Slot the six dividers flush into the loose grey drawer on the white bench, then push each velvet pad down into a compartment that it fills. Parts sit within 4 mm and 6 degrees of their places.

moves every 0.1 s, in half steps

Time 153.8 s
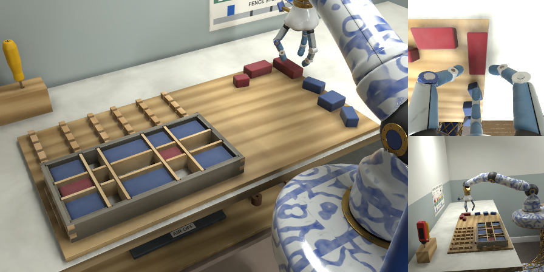C537 R566638525500600500600500501054t500465646i530518646m469518646e555559447

hold
R498500500
R500500500
hold
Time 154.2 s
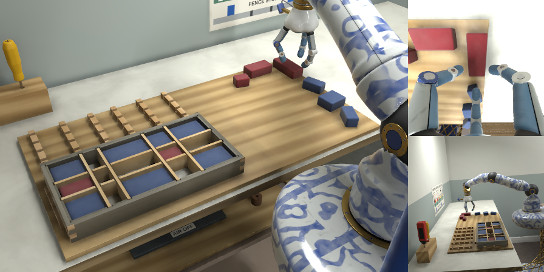C537 R566639525500600500600500501054t500465646i530518646m469518646e554559447

R500506500498500498500
R500514500
R500522500
R500526500
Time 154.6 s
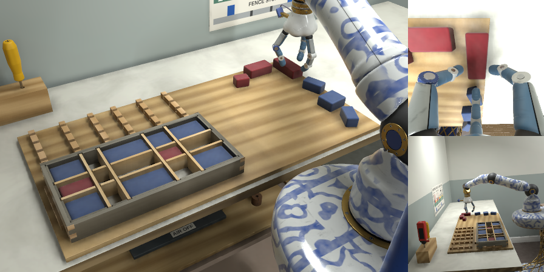C537 R566643525501600499600499501054t500465646i530518646m469518646e554561447

R500524500
R500520500t500502500i498499500m502499500
R500514500t500508500i493496500m507496500
R500510500t500501500i499499500m501499500
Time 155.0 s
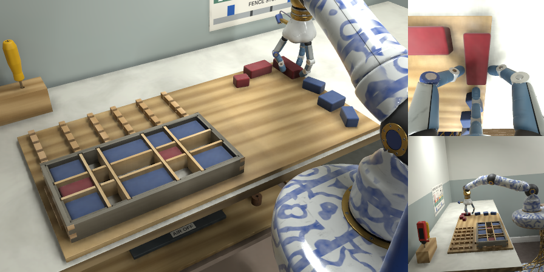C537 R566646525501600500600499501050t500468646i529517646m471517646e554563448

Rt500504499i494496499m506496499
Rt500508497i490493496m510494496
Rt500511497i486492495m513492495
Rt500510497
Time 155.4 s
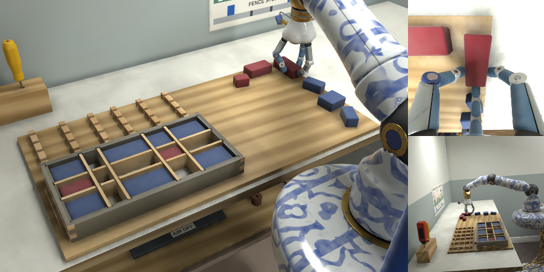C537 R566647525501600500600499501038t500471646i524516646m480512644e554563448

Rt500511497i488490495m507496498
Ri489490495
R500498500
R500484500i489489495e496500501
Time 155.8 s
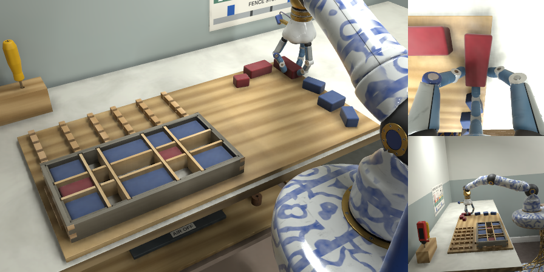C537 R566647525501600500600499501038t500471646i524516646m480512644e554563448

R500466498
R497446495
R490432488
R467438463498494500500
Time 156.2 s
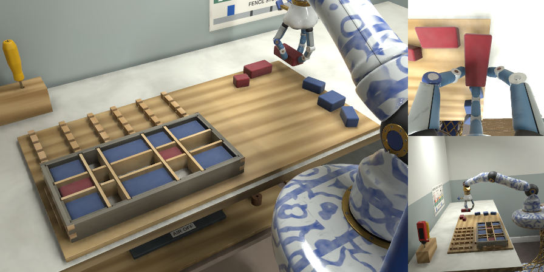C537 R564634523501600500600499501038t500471646i524516646m480511644e553557446

R442454435498488500500i490488495
R426474420500478500500
R420490412500468500500
R418498410498460500500
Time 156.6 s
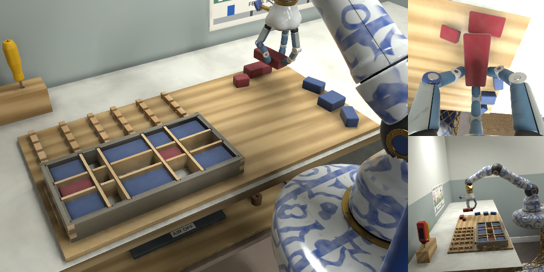C537 R548630505500600501598500521038t500471646i525515646m480511644e542542431

R418498410496458499500e461454429
R420498412498456500500
R418500410498456500500
R418500410498456500500
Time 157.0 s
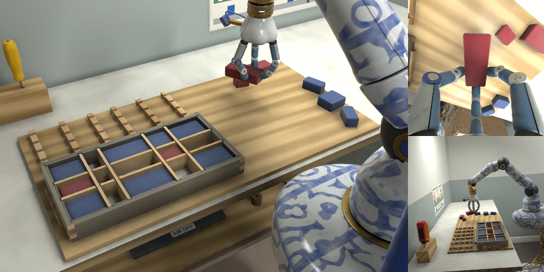C537 R531630485500600500586500552038t500471646i525515646m480511644e536531415

R420500412498456500500
R420500412498458500500
R418498412498458500500i490488495
R418498410498456500500
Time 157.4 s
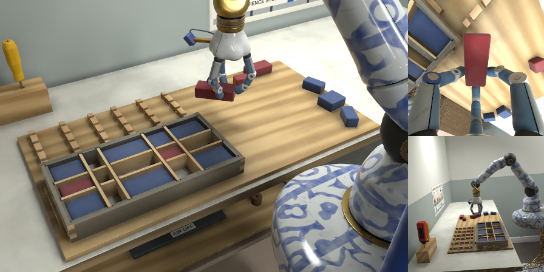C537 R513630465501600500564499577038t500471646i525515646m480511644e534525401

R420500412498456500500
R420500412498458502500
R420500412498458502500
R420500410498456500500e488496457
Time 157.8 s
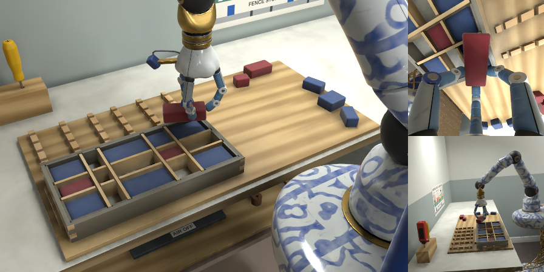C537 R496630445501600500535500594038t500471646i525514646m481511644e534522391

R420500410498458500500e486500460
R424500413498460502500e486502467
R428502420498462502500
R438508432500472502500
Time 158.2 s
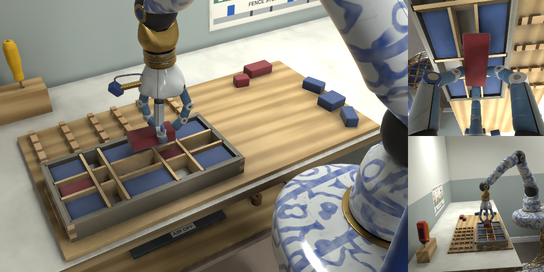C537 R482630428501600499508500600038t500471646i525514646m481511644e530522383

R451514447500482502500m504496498
R470518467498490500500
R483518482
R493512493500500502500
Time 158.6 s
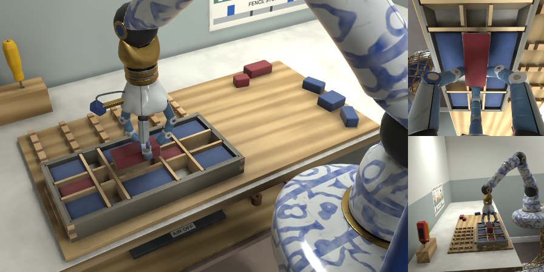C537 R474634419501600499499501600038t500470646i525514646m480511644e526525380

hold
hold
hold
R500504502500498500500
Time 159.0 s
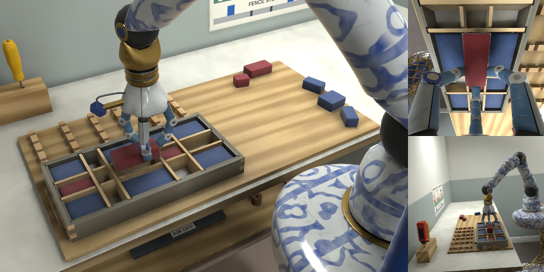C537 R474634419500600499499501600038t500470646i525514646m480511644e526525380

R498508502500496502500
R498512500
R500514498t500509497i492492497m503498499
R500512500t500503499i497497499m501499500
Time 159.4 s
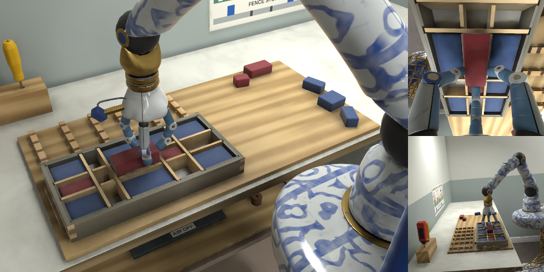C537 R474637419500600499498501600038t500470646i525515646m480511644e525526381

R500510502t500499500i501500500m499500500
R500508500t500499500i501500500m499500500
R500508500t500498500i502501500m498501500
Rt500498500m498501500
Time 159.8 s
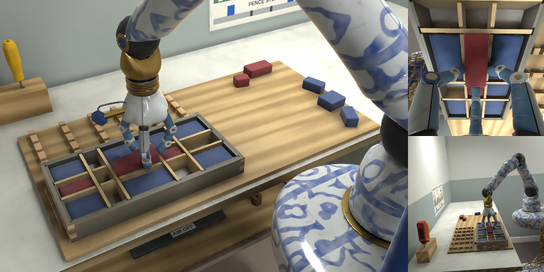C537 R474639419500600499498501600042t500468647i527516646m479512645e524527381

Rt500496500i503502500m496502500
R502500500i503501500m496503500
Rt500498500i502501500m494504501
R500498500m494504502
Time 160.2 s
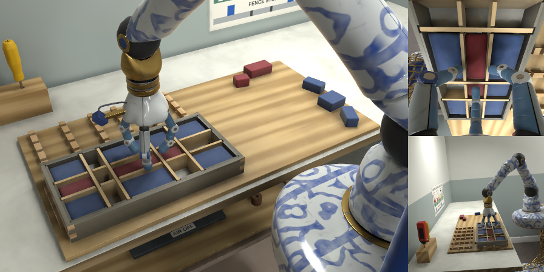C537 R474639419500600499498501600050t500465647i530517646m475514645e524527381

R500488500
R496480499498500500500i501500500m497502501
R484482491495500507500
R471490482491500515500
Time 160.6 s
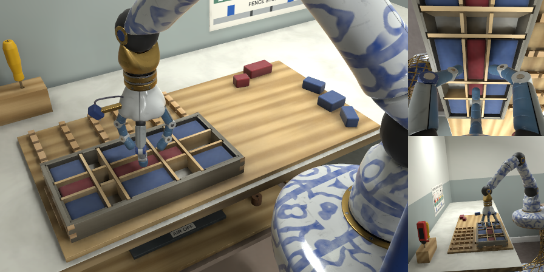C537 R471636418496600496498504600054t500465647i531517646m470517647e526526382

R464492476490500518500
R460494476490500518500
R464498478490500518500
R469504480491500516500
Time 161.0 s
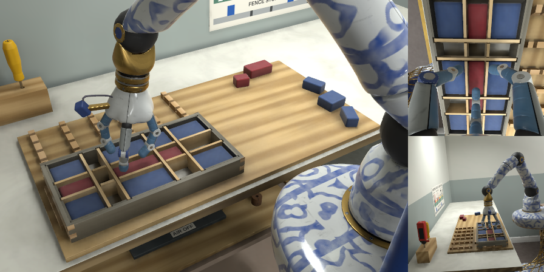C537 R463635412483598489497511599054t500465647i531517646m470517647e527525384

R480514488494502511500
R491520494497500505500
R498514500
hold
